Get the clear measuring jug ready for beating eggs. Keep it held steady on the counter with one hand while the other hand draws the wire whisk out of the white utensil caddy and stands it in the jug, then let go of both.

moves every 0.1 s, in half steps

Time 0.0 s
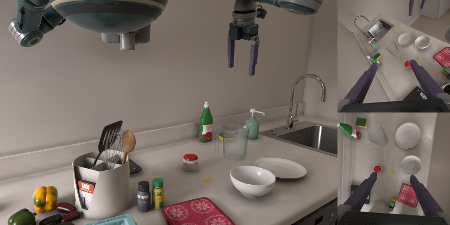C512 R562511457508595532552523418080e572467386 L477484489576562519497533406080e387479467

hold
R511508506503504500500 L506518499498500496500
R529518518508510499494 L511544499494502488496
R547534530513514497500 L513576493491500480500
R564544539517518495496 L510596488492498475500
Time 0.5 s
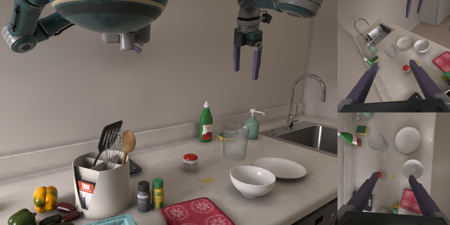C512 R568516461511592536547527416070e571469385 L480494488582555517500529404076e385483460

R571552542518520494500 L502608476496496476500
R573558543516520493496 L492610465498492478496
R570562546513518490500 L482606452501490480500
R566564548512516489495 L477598443503488484500
R555560550509512489500e497530542 L472584439503488487500
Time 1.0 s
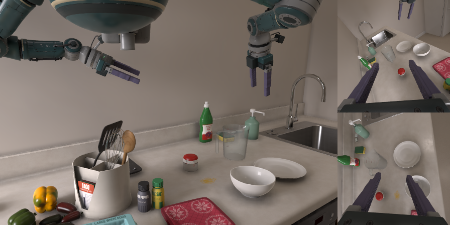C512 R586531472524587544536534413061e571471390 L476520478589540522511528405072e377488437

R542554547506508489500 L471564441503488490500
R532546546504504488495 L471550446505488491495
R526546554501500486500 L467548435505486494500
R522546572501496480495 L455548425507482495500
R509540587497490475500 L450540406505480494500
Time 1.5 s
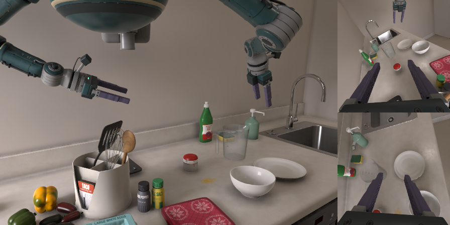C512 R593543486534583545539531413051e567483403 L468533461588533535525531408067e371480433

R500526595496486473497 L448530399507478495495
R492508599494482472500 L448516396505476497500
R489492596495480471497 L449506397507472498497
R484480590495478471500 L449494397504468501500
R484474580496480473500 L452486397503466503497
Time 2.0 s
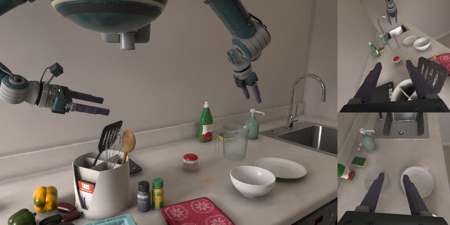C512 R591544507545576547556517419045e558489424 L456536437579530554543534417059e371479418

R486474566498482478500 L455476400502462504500
R488476550498486483500 L462470403502460504497
R493484528499492489500 L475466410499458504500e541504420
R497492513 L490464420498458506497e551512430
L508464432496458505500e564520436
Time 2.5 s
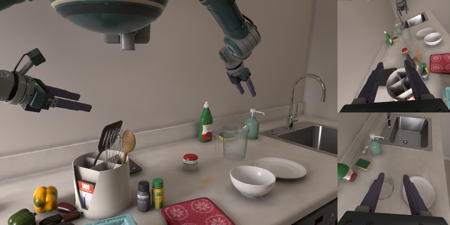C512 R589539518550571550565507425045e555488433 L448528412553533578569537438050e379479398

L524464442496460502500e577516433
R500500500 L533470459497466497500e575510439
L534478474498474496500e564504452
L527486489500482497500
L514494496500492497497
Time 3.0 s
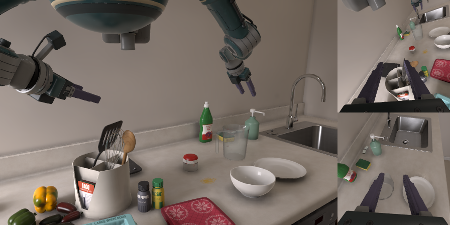C512 R589539518550571550565507425045e555488433 L455522404533534588583535456050e395480385

L503498500500498500497
L500500500500502500497
L500500500500502500497
hold
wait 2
L500502500
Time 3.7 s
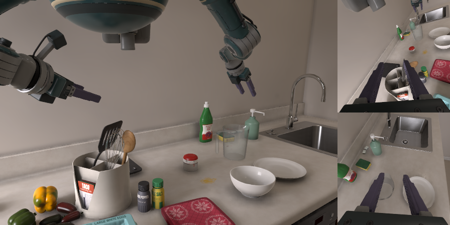C512 R589539518550571550565507425045e555488433 L455522404534534588582534455047e396480385

R500508500e496512499 L500508500e501508498
R500520500e496524499 L500520500e501522498
R498536499e498538499 L500534500e500536500
R500546500e500544500 L500548500e503546500
R500558500e496548502 L500558500e506552499
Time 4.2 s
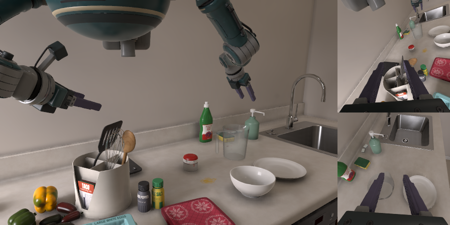C512 R589545518550571550565507425045e554494433 L455528404534534588582535455047e396487385

R499554502e496548502 L500554500e504550501
R499548502e500546500 L500546500e503546500
R500546500e500546500 L500546500e501546498
R501544498e501544498 L500544500e500544500
R500542500e500544500 L500544500e500542500
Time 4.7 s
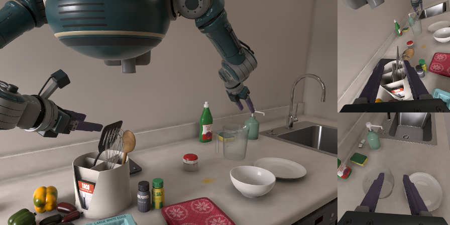C512 R589558518550571550565507425045e554506433 L455541404534534588582535455047e396499385

R500542500e501544498 L500542500e500542500
R500544500e500544500 L500544500e501544498
R500542500e501544498 L500542500e500544500
R500544500e500544500 L500544500e500544500
R500542500e500544500 L500542500e500544500
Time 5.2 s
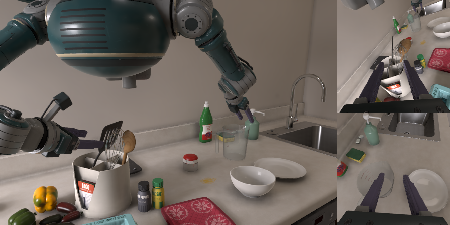C512 R589569518550571550565507425045e554516433 L455551404534534588582535455047e396509385

R500540500e501542498 L500540500e498542499
R500530500e505540497 L500530500e496538499
R500516500e504526498 L500516500e496524499
hold
L500500500
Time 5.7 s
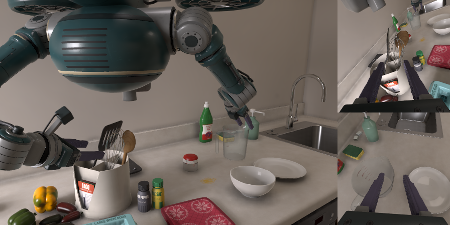C512 R589575518550571550565507425045e554524433 L455557404534534588582535455047e396517385

hold
hold
R505514504500500500497
R508526509
R511534512
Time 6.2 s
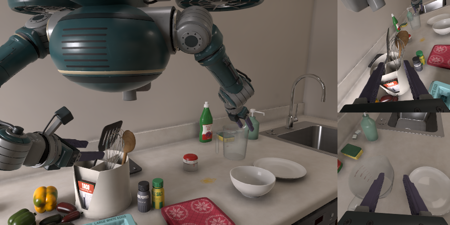C512 R590578519550571550565507425045e553524434 L455558404534534588582535455047e396517385

R511532512
R510532510500500500496
R508528509
R506518505
R503506503
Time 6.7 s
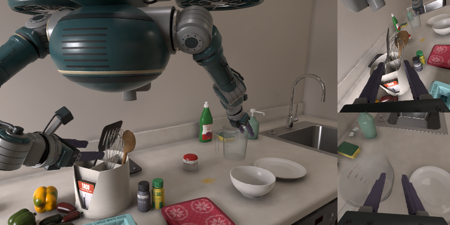C512 R592584521550571550565507425038e549523440 L455558404534534588582535455047e396517385

hold
R500500500500500500462
hold
hold
hold
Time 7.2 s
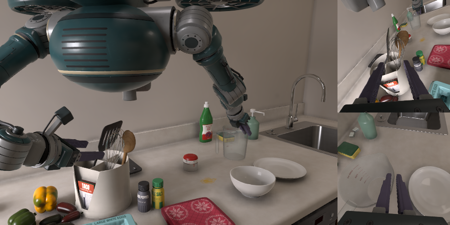C512 R592584521550571550565507425007e549523440 L455558404534534588582534455047e396517385

hold
hold
hold
hold
R502500488500494500500 L506510505500492500500
R503500474500488500500 L512522510501484498500
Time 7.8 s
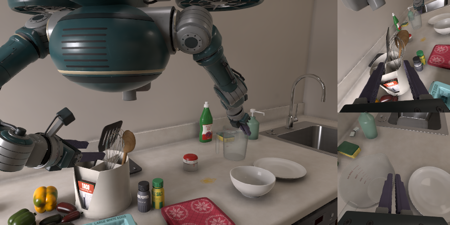C512 R592584520549571551567507426006e550523439 L456559405531534589584535458047e397517384

R501500457500482500500 L520534513503478500500
R493500445500478500500 L520540516503478500500
R480500432500472500500 L517536517500482500500
R466500421500468500500 L512528514500486500500
R449500420502468501500 L505516507500492500500
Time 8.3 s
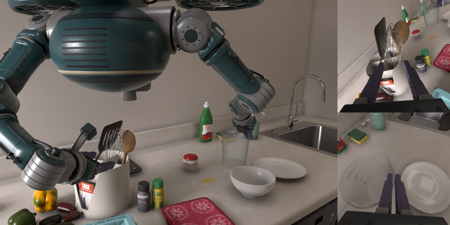C512 R588584504536571561582507443006e561524417 L460567408517532593589535472047e410521382

R440500421502470501500
R432500428499474502500
R430500431500476500500
R426500435500478500500
R425502437502478501500e502484443
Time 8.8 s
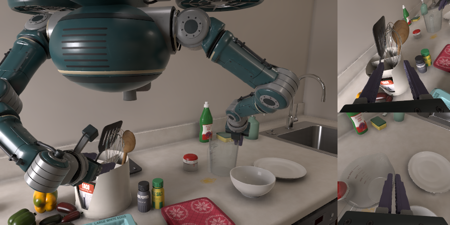C512 R570584486523571567592507462006e567518398 L460567408516532593590535472047e411522382

R429502445499480502500e498488452
R438500455499484502500e496492463
R452500467500488500500e496494476
R466500478
R482500488502496501500
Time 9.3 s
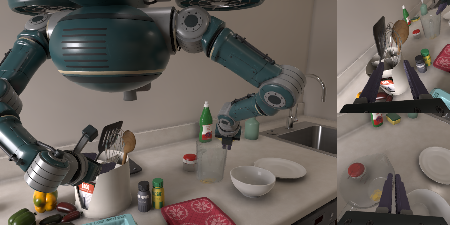C512 R558584477515571569596507472006e566516389 L460567408516532593590535472047e411522382

hold
hold
hold
L504508524
L508516547
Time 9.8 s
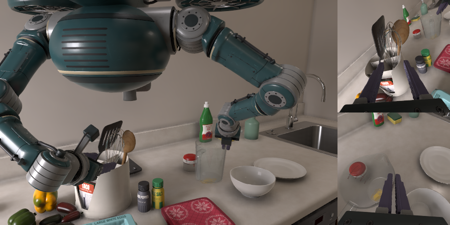C512 R558584476514571569596508472006e566516389 L460568411516532593590535472047e411522383

L510520562
L509520559
L509518553
L508516545
R500500500500500500500 L506510528
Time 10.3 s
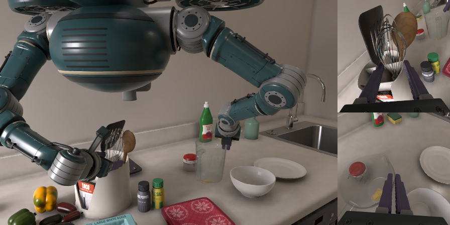C512 R558584476514571569596508472006e566516389 L463572424516532593590535472047e408527388

hold
hold
L500500500500500500460
L500500500500500500460
L500500500500500500460
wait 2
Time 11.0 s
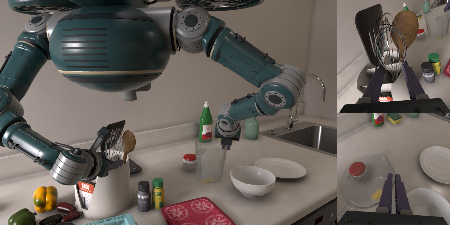C512 R558584476514571569596507472006e566516389 L463573425516532593590535472039e408527388

L500500500500500500460
hold
hold
L506480492507502501500
L514460486516504500500
L520442475520508501500
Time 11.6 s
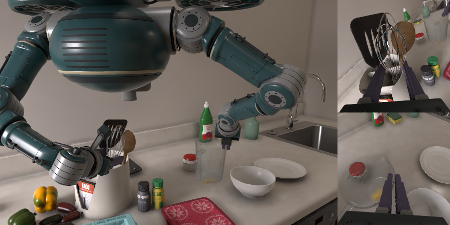C512 R558584476514571569596507472006e566516389 L464568423518526595589536473039e409527388

L522436466523512503500
L522432456525518504500
L523434449523522506500
L521438442520524511500
L519442438517526514500
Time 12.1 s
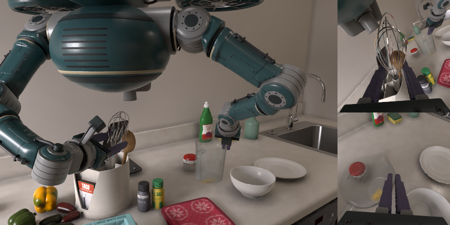C512 R558584476514571569596507472006e566516389 L470552411533511594581547466039e409523384

L514446432513530516500
L506446425509532515500e471482495
L485448416503532513500e460480499
L461452415498528509500e455478502
L434458419490522500500e451476504
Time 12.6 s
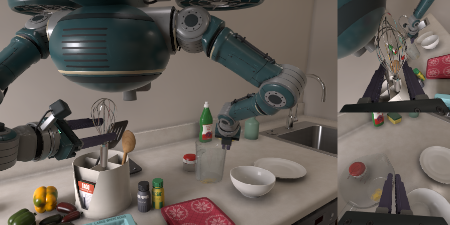C512 R558584476514571569596507472006e566516389 L466539391555512583565556449039e401518383

L416466432485516490500
L398472454480510484500
L393476483478508480500
L397482525476508478500
L411486562481510479500
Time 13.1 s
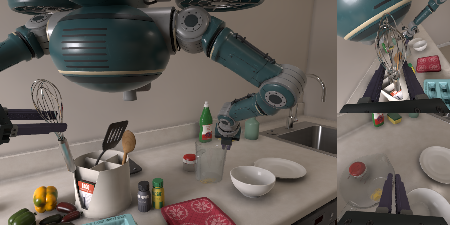C512 R558584476514571569596507473006e567516389 L442533386565518573565535433039e384512390

L433490590487510482500
L452494605493510484500
L468496616497508487500
L479498622500510490500
L490498621502510491500
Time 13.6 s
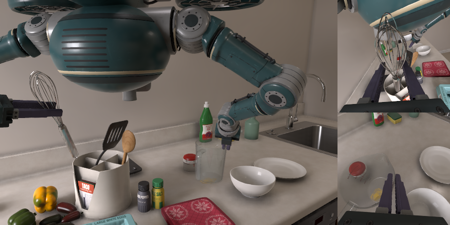C512 R558584476514571569596507473006e567516389 L432532413574515566562524425039e366505418

L496498623503510493500
L506498620503510493500
L512498622502510494500
L520498622501512493500
L527498619501512493500
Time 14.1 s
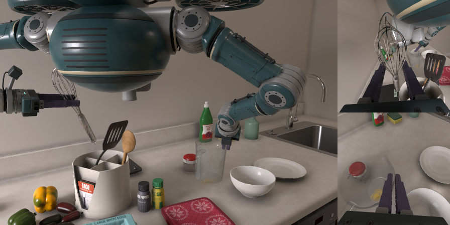C512 R558584476514571569596507473006e567516389 L434531443581510558555522419039e362488438

L538496615499512494500
L547496614498514493500
L557494608496514492500
L566494600493516492500
L581492591491516492500
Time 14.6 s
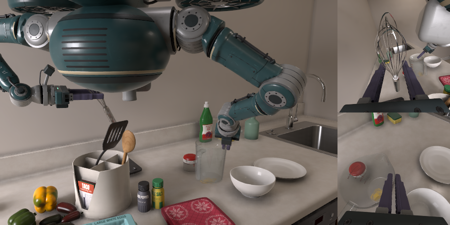C512 R558584476514571569596507472006e567516389 L448530468588506546545516412039e363480443

L590492586489518491500
L599492575488518490500
L605492567486518492500
L610492555486516492500
L614492550486516492500
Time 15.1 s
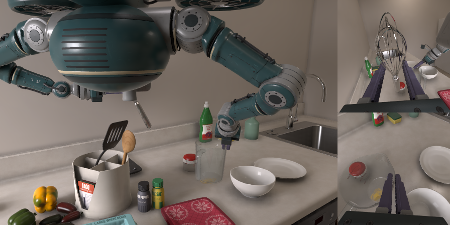C512 R558584476514571569596507472006e567516389 L473529484595504531531503405039e367501447

L618496541483518492500
L622498534483518492500
L625504523484518495500
L624510515485516496500
L619516506487514500500
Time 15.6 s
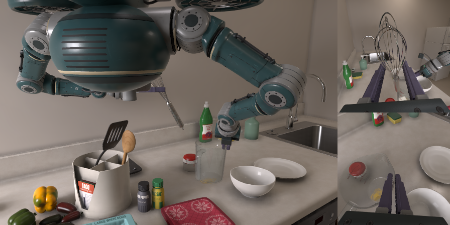C512 R558584476514571569596507472006e567516389 L502530490599502516517489402039e388518465

L610522501489512501500
L589524497492510504500
L568520496495506503500
L538512497
L517504498
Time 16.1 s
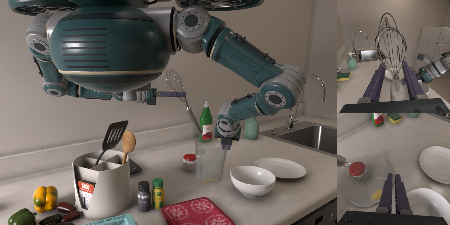C512 R558584476514571569596507472006e566516389 L519535489599505511511484402039e406521473

hold
hold
hold
L521512496497502503500
L543530491496504505500
L559552484497504510500
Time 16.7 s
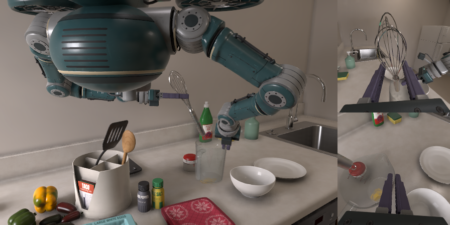C512 R558584476514571569596507472006e567516389 L523538489599507509510483402039e410522473

L562568478499502514500
L556582475499502514500
L544586477500500513500
L531584481500500510500
L519578482499500507500
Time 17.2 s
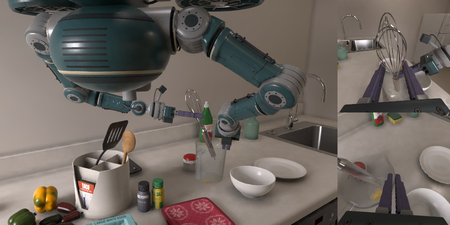C512 R558584476514571569596507472006e566516389 L536557483598517508511483402039e425527470

L512570489
L506564492500500500500
L503552497
L501540498500500497500
L500522500
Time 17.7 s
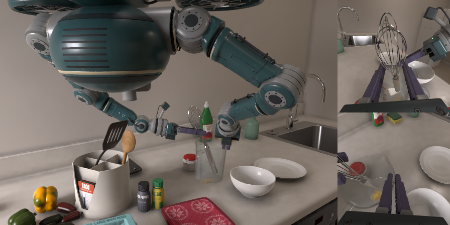C512 R558584476514571569596507472006e567516389 L537571481598517508511483402039e435528467

hold
hold
hold
L500500500500500500540
L500500500500500500540
L500500500500500500540
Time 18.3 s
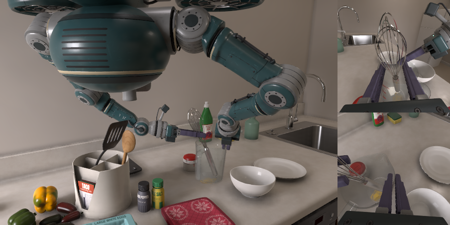C512 R558584476514571569596507472006e567516389 L537572481598517508511483402041e436528466

L500500500500500500539
hold
hold
hold
hold
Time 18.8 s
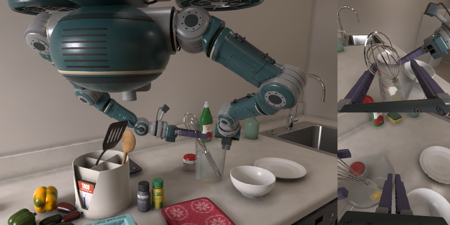C512 R558584476514571569596507472006e567516389 L537572481598517508511483402080e436528466

L487500500
L465500502
L435496504
L413490502
L405482500
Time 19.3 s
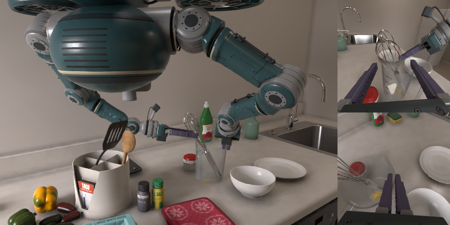C512 R558584476514571569596507472006e567516389 L526572482598517508511483402080e424528469

L404474498e398484505
L421472496e415482501
L438476497e436482500
L464484497e463486501
L483492499e483492502
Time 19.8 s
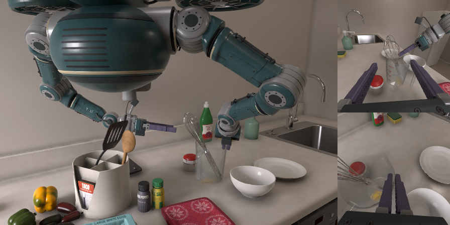C512 R558584476514571569596507472006e567516389 L508566481598517508511483402080e405524470

Le497498500
L500500500
hold
R502500501
R511500509500502500500
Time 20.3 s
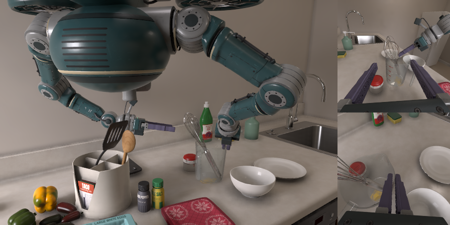C512 R558584476514571569596507472006e567516389 L508566481598517508511483402080e404524470

R523500519500506500500
R539500529500510500500
R548500533502512501500
R557500541502514501500
R564500549500516500500
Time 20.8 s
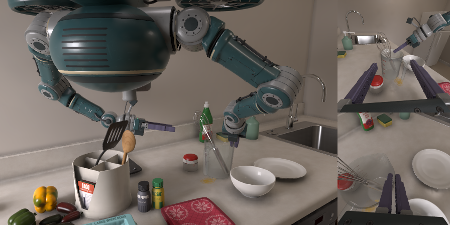C512 R569584485521571567593508463006e567517395 L508566481598517508511483402080e404524470

R566500555500518500500
R566500558500520500500
R562500560503522500500
R558500562503524500500
R553500565502524501500
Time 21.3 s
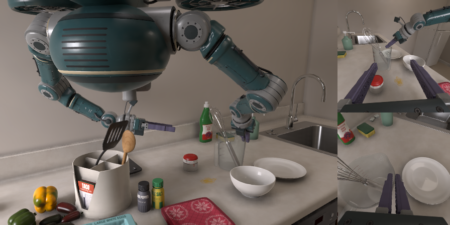C512 R584584500533571562585507447006e565522408 L508566481598517508511483402080e404524470

R550500569500526500500
R539500570500528500500
R529500569502528501500
R515500561502524501500
R507500552502520501500
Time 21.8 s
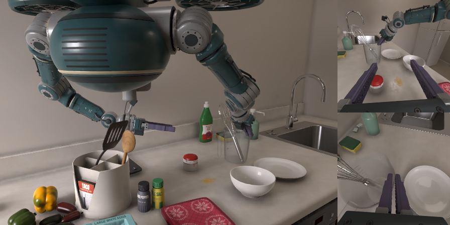C512 R593584516546571553571507430006e556524430 L508566481598517508511483402080e404524470

R500502538500516500500
R496502527500512500536
R495500516
R496502505502502501500
R499502502
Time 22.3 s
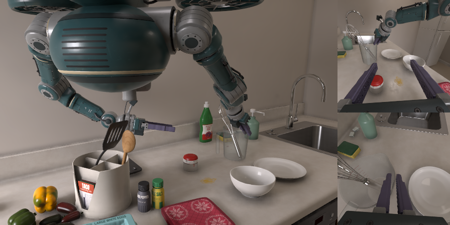C512 R592584521549571550566507425015e550522440 L508566481598517508511483402080e404524470

hold
hold
hold
hold
R498496499
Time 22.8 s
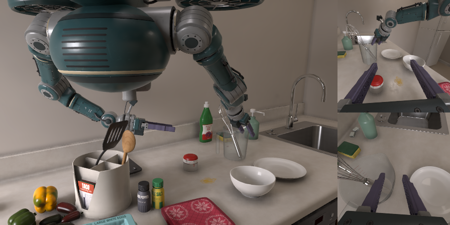C512 R592584521549571550566508425042e550522440 L508566481598517508511483402080e404524470

R492484491
R482466481500500500503
R471448469e528518443
R463434463500500500513e528512443
R465430461
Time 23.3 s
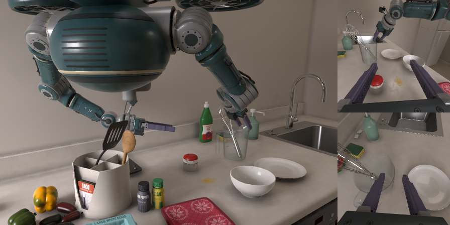C512 R586573515549571551566508425044e555525430 L508566481598517508511483402080e404524470

R468434466500500500518
R474446474
R481462482
R490480490
hold
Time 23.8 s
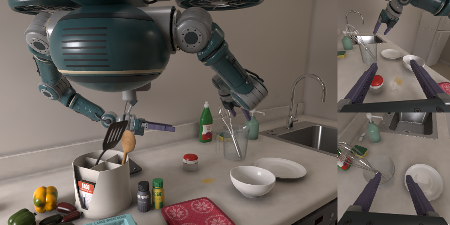C512 R581563510549571551566508425060e559524424 L508566481598517508511483402080e404524470

hold
R500500500
hold
hold
hold
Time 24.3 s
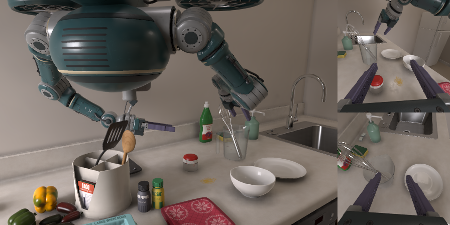C512 R581563510549571551566508425060e559524424 L508566481598517508511483402080e404524470

hold
hold
hold
hold
hold
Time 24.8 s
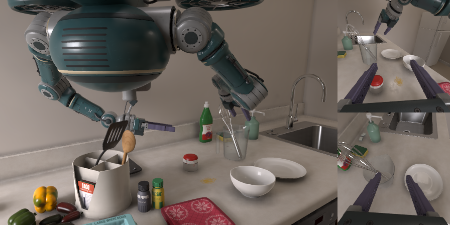C512 R581563510549571551566508425060e559524424 L508566481598517508511483402080e404524470

done
